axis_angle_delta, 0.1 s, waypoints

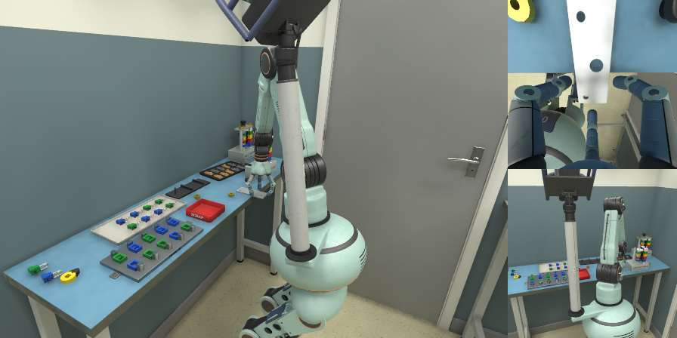R 216 -198 24, 0 0 -100, -51 -86 0, 70, tips 0 -43 147, 37 22 146, -37 21 146. Base. Camera -291 897 597, 41 -84 -36, -89 -45 3

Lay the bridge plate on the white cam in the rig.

position: 0.0 0.0 -0.9; rotation: -0.05 -0.08 1.00 0.3; gripper: 7.1; thumb: 0.0 0.0 0.0; index: 0.0 0.0 0.0; middle: 0.0 0.0 0.0
base: 0.0 -0.1 0.0
